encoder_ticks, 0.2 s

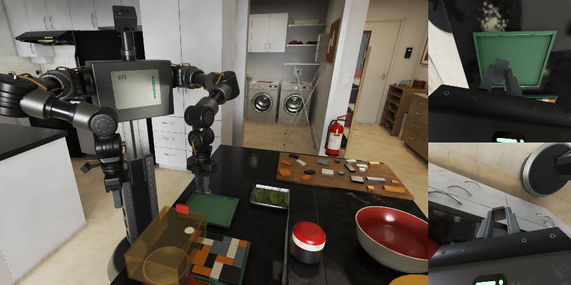R joints 95 29 -113 105 -69 -1 92, 500 -219 1013, 0 0 -100, -95 30 0, 25. L joints 90 6 -111 77 -70 5 96, 560 79 995, 0 0 -100, 91 41 0, 25. Torso joints 882. Base. Camera 1250 -332 1496, -77 52 -36, 56 83 0
3124,2381,763,3237,1262,2035,3092,25,3076,2117,786,2923,1255,2108,3137,25,882,0,0,2048

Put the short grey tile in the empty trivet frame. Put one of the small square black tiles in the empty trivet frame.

3122,2378,762,3234,1263,2034,3092,21,3053,2038,783,2805,1259,2126,3196,21,883,0,0,2048
